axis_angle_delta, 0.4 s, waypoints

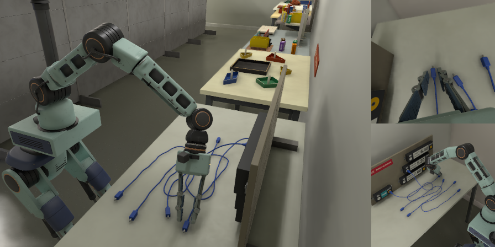R 637 -156 41, 10 -54 -84, -98 -19 1, 28. Base. Camera 845 -712 666, -32 82 -48, 93 38 2

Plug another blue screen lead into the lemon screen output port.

position: -0.9 4.4 1.7; rotation: -0.98 -0.19 0.01 17.3
